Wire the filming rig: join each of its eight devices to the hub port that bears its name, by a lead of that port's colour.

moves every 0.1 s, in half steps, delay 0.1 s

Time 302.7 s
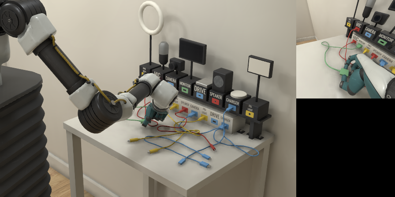C524 R499696637460591508521500598008t519530608i519561610m506545562r490543556l478542551e468639544

R489496504500462500500i503485492
R489496504500462500500
R489498506500462500500
R489498506500464500500
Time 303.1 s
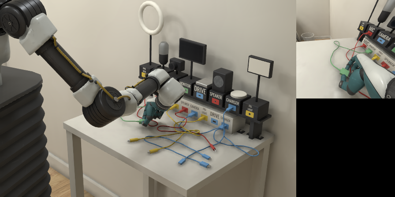C524 R497696637459591497493500600008t521530608i518560610m506545562r490543556l478542551e469639553

R489496504500464498500
R489496504500462498500
R489496504500462500500
R489496504498464500500
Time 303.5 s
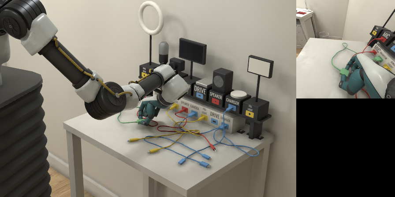C524 R495696638462591486466500594008t521530608i518560610m506545562r490543556l478542551e469640565

R489498504498466500500
R491498504500472500500
R492504502500480500500
R496514499500488498500
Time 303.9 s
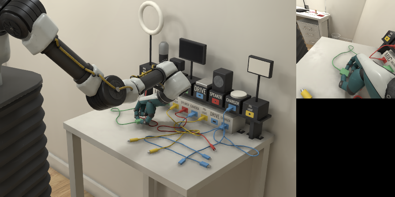C524 R494696638466591478446500584008t521530608i518560610m506545562r490543556l478542551e469639577

R496520499500494498500
R496520499
R498514498
hold
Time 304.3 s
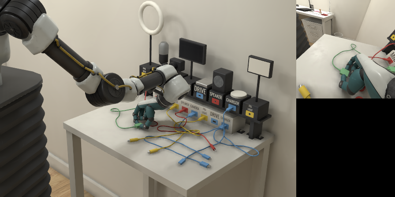C524 R493701638467591476442500581008t521530608i518560609m506545562r490543556l478542551e468638581

R498502498t499514492i503484490
Rt500516491i504481489
Rt500519489i504479486
Rt501521487i504477484
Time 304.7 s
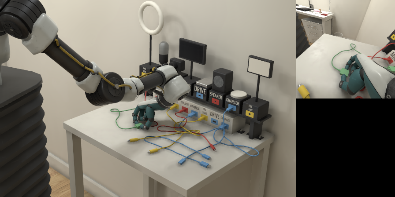C524 R493701639467591476442500581008t520530608i519560609m506545562r490543556l478542551e468638582

Rt501524485i506475482
Rt501526483i507473480
hold
hold
hold
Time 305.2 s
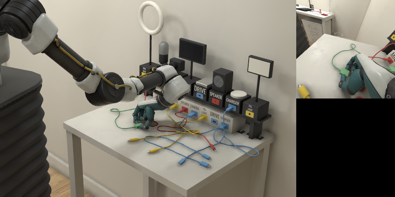C524 R493701639467591477442500581008t521530608i518560609m506545562r490543556l478542551e468638582

R500500500t500514493i503485492
R500498502t499500500i500499500
R500498502t500498500i500502500
R500496500t500495500i500504500
R498480500t498490499i499512499m500499503r500499502l500499501
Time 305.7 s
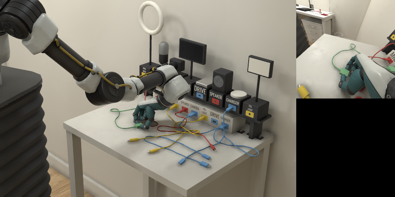C524 R494701639467591476442500581009t521529608i518561609m506545562r490543556l478542551e468638583

R498462498500502500500t496490498i498513498m500499506r500498506l500498504
R498460498500512500500t496497499i499507499r500498506l500499503
R497470496500522500500t498502499m500500506r500497504l501499505
R497478496500530500500t499503500i500498500m500500506r500500504l501499504
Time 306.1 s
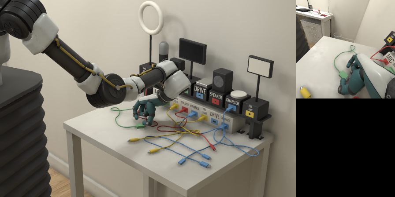C524 R494696639466591477445500583025t518519607i516573608m506544567r490541560l478540554e469639578

R497482496500534500500l501499504
R498484498500536500500r500501503
R498484498500538500500m500500501r500500502l500500502
R498484498500538500500
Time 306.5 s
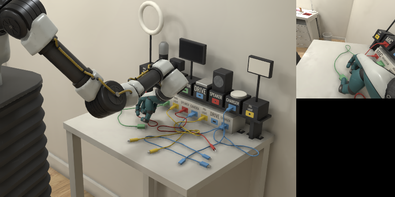C524 R494692639462591486466501594021t517522607i517572608m506544573r490540564l479539559e469640565

R498486498500536500500r500500501
R498486498500536500500m500500501
R498484498500536500500
R498484498502536500500
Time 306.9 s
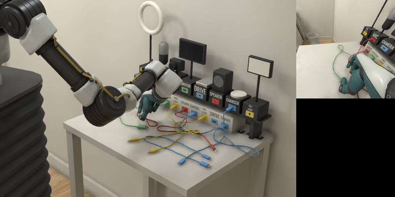C524 R493690639460591496493501600020t517522607i517572608m506544574r490540566l479539560e469639553

R498486498502536500500
R498486498500534500500
R498486498500530500500
R498490500500524500500
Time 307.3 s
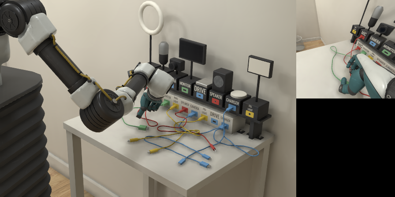C524 R494687639460592507519500598021t517522607i517572608m506544574r490540566l479539560e469637543

R498492500500516500500
R498494500500510500500
hold
R498498502500500500500
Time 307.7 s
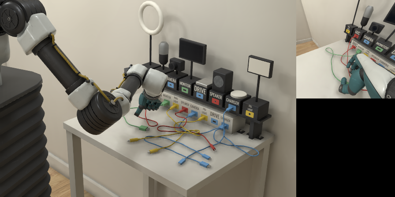C524 R494685639462591513532500595021t517522607i517572608m506544574r490540566l479539560e468637539

hold
hold
hold
B501504500
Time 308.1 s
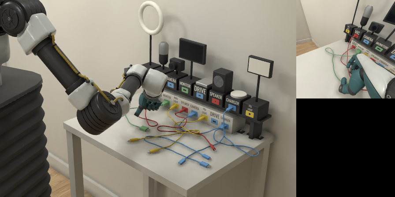C524 R494685639461591513532500595021t517522607i517572608m506544574r490540566l479539560e468637539

B506515501
B512530501
B516541501
B517544502
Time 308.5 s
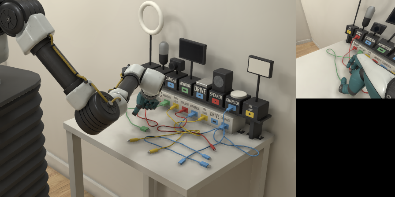C524 R490686643461591513532500595021t517522607i517572608m506544574r490540566l479539560e463637544

R495496505 B515538502
B510525501
hold
hold
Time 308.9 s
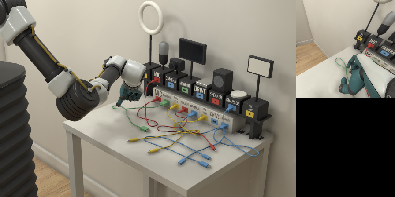C524 R475685659462592512531501595021t517522607i517572608m506544574r490540566l479539560e451637556

hold
hold
hold
hold
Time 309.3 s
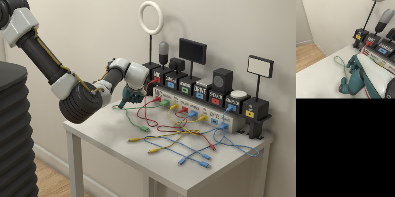C524 R478686656461591513532500595021t517522607i517572608m506544574r490540566l479539560e452637556

hold
hold
hold
hold
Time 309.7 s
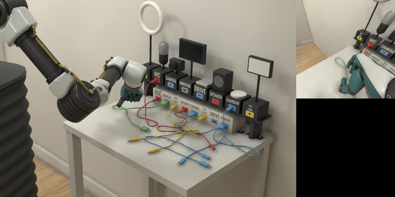C524 R476685657461591512531500595021t517522607i517572608m506544574r490540566l479539560e451637556

R500498498500506500500t500501500i500499500
R498498498500514500500t500503499i501497499m500500499l500500499
R497498496500522500500t500501500i500499500m500499500l501500500
R498500492500528500500l501500500
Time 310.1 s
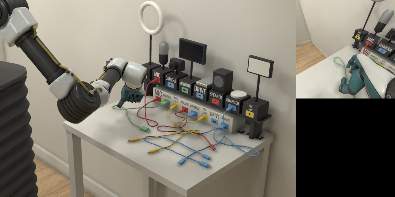C524 R477685657462591514536500593019t517523607i517571608m506544574r490540566l479539560e451637555

R502500491500532500500
R502500491500536500500
R502500491500538500500
R500502492500538498500
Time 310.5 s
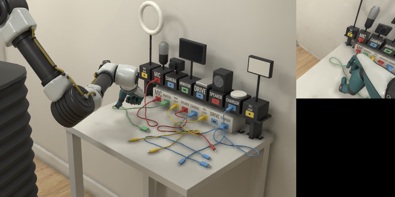C524 R478686655466591523556500583018t517523607i517570608m506543574r490540566l479539560e447638550

R500500492500536498500
R500500492500536500500
R503500493500538500500
R502502491500538500500
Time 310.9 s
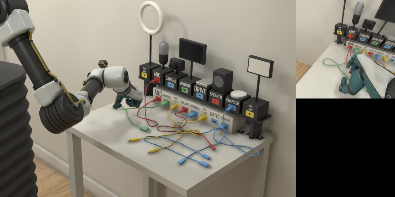C524 R479686653474591531577500564018t517523607i517570608m506543574r490540566l479539560e439643548

R502502491500536500500
R503500493500536500500
R501500494500538500500
R501500494498536498500
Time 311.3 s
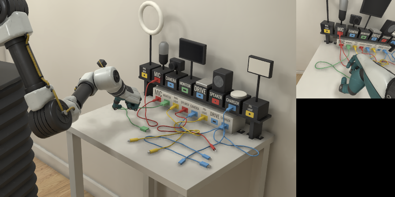C524 R480687652483591538591500541018t517523607i517570608m506543574r490540566l479539560e430648550

R501500494498536498500
R503500493500536500500
R503502493500538500500
R503502493500538500500
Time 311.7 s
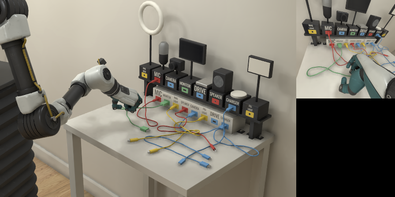C524 R481687650494591541599500515018t517523607i517570608m506543574r490540566l479539560e421653556

R501502494500536500500
R501500494498536500500
R501500494498536500500
R503500493500536498500
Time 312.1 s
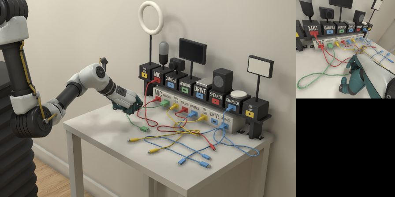C524 R482688648505591541599500487018t517523607i517570608m506543574r490540566l479539560e414657563

R504502491500536498500
R504502489500536500500
R505504487500534500500
R507506484500532500500
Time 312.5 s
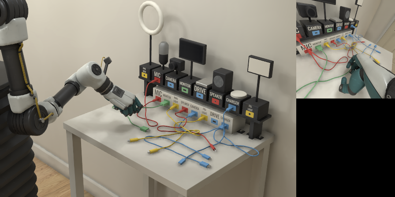C524 R484689646516591538592500461018t517523607i517570608m506543574r490540566l479539560e410659570

R509508482498532500500
R510506480498532500500
R510506480500532500500
R510508480500532500500
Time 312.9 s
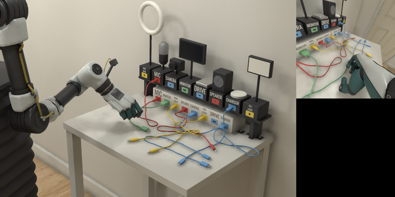C524 R486690642524591533580500440018t517523607i517570608m506543574r490540566l479539560e410659575

R510506482500532500500
R509506482498530500500
R507504484498524500500
R506502489500518500500
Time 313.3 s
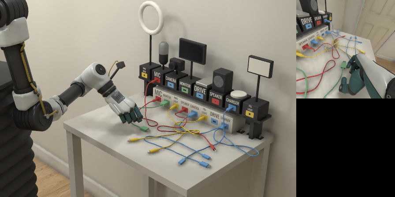C524 R489693637531591526564500423018t517523607i517570608m506543574r490540566l479539560e412659578

hold
hold
hold
hold
hold
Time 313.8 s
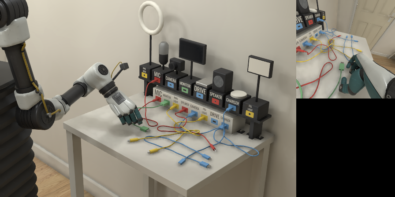C524 R490693635533591524558500418018t517523607i517570608m506543574r490540566l479539560e413658579

R496498503
hold
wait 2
R498492500500506500500t500498500i500502500
R498486500500512500500
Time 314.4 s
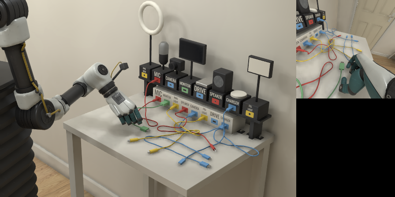C524 R489693635533591524558500418018t517523607i517570608m506543574r490540566l479539560e413659579

R498480502500518500500
R498476502500522498500
R498474502500524498500
R498476500498524500500
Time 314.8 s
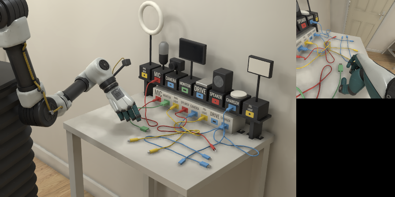C524 R490689635537591519546500411021t517522607i517572608m506543574r490540566l479539560e414658584

R498478502498520500500
R498482502500514500500
R498490500500508500500
hold
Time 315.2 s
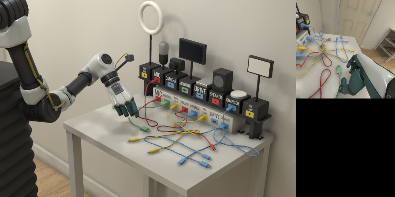C524 R490686636539591514534500406021t517522607i517572608m506543574r490540566l479539560e416657589

hold
R498496500
B500501499
B503509491
B507524476
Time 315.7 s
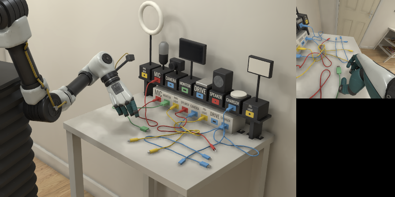C524 R490686635539591513533500406021t517522607i517572608m506543574r490540566l479539560e416657590

B511538462
B514546454
B515546454
B512539461
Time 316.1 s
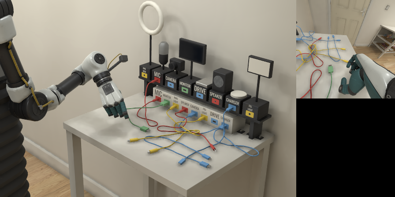C524 R480685632540591509522500402021t517522607i517572608m506543574r490540566l479539560e404657594

B507524475
hold
hold
hold
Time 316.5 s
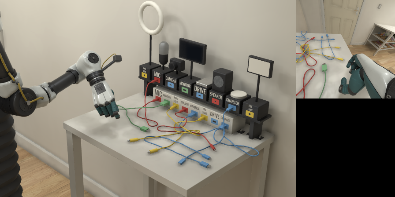C524 R475685631541591506516499401021t517522607i517572608m506543574r490540566l479539560e396657598

hold
hold
hold
hold
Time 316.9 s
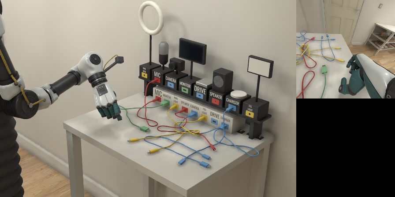C524 R476685629540591506516500401021t517522607i517572608m506543574r490540566l479539560e396657598

hold
hold
hold
R509500502500506500500
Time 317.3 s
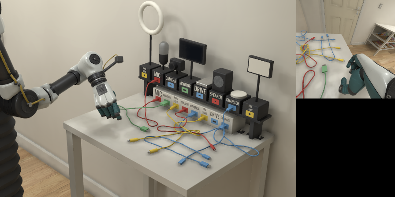C524 R476686630540591506516500401021t517522607i517572608m506543574r490540566l479539560e396657598

R520504506500514500500
R533508510500522500500
R541510510500528500500
R545514511500532500500
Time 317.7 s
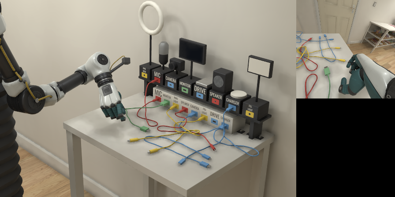C524 R481687631541591501504500400021t517522607i517572608m506543574r490540566l479539560e401655602

R545516511500534500500
R541514510500532500500
R536512507500528500500
R528510507502524500500
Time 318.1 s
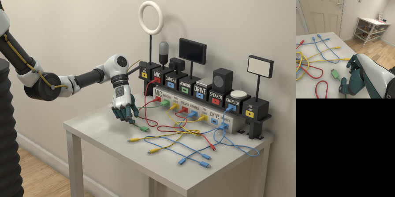C524 R491691632540591491480499402021t517522607i517572608m506543574r490540566l479539560e412648613

R519506504502518498500
R511502502
R502498500500502500500
hold
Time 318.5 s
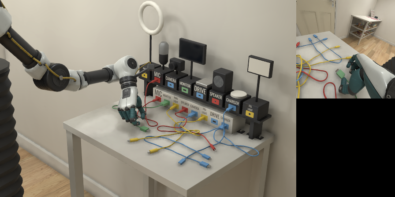C524 R495693633539591488470500405021t517522607i517572608m506543574r490540566l479539560e419643619

hold
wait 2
R496496499
hold
hold
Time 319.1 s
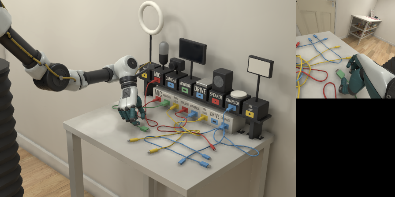C524 R495693633539591488470500405021t517522607i517572608m506543574r490540566l479539560e419643619

hold
R507510496500502500500
R517524492
R515528493500502500500
R507524496
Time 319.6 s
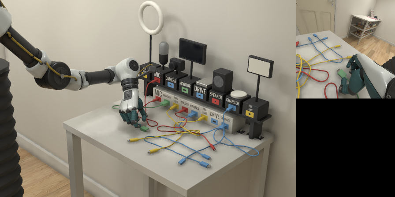C524 R497696632539591487469500405021t517522607i517572608m506543574r490540566l479539560e420641620

R500520500
R496516501
R496508499
hold
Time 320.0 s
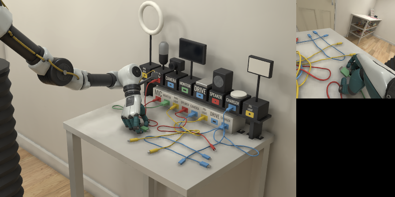C524 R498701632539591487468500405021t517522606i517572608m506543574r490540566l479539560e422639622

hold
Rt500505500i500495500
hold
hold
